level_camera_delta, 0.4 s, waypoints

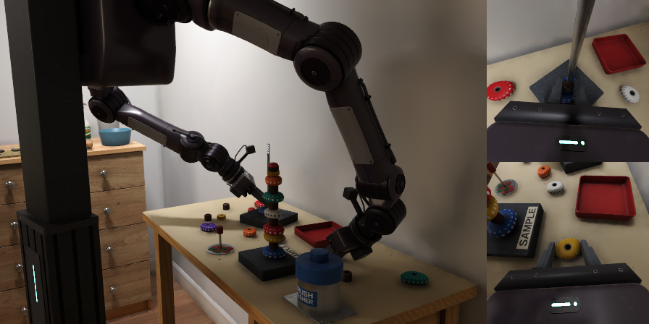R 201 437 1042, -40 68 62, 84 0 54, 50. L 67 393 1345, 74 67 3, 4 0 -100, 20. Base. Camera 1214, 0 20 98, 100 2 0

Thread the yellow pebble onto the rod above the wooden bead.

R499500500499500500490 L500500500500500500520 B500500500
